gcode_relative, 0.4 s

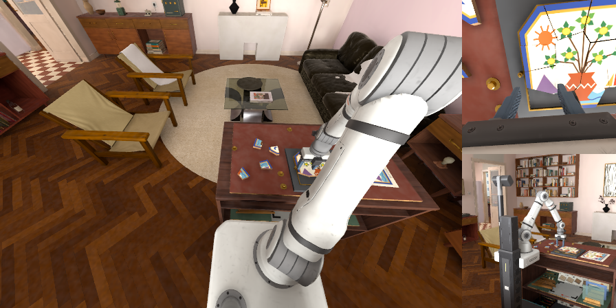R 436 -192 901, 1 0 -100, 1 -100 0, 61. Base. Head 3 52. Camera -2 154 1530, 62 3 -78, 5 -100 0

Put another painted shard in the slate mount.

G91 G1 X46.8 Y51.4 Z4.0 A-0.1 B0.2 C-4.5 S55.4
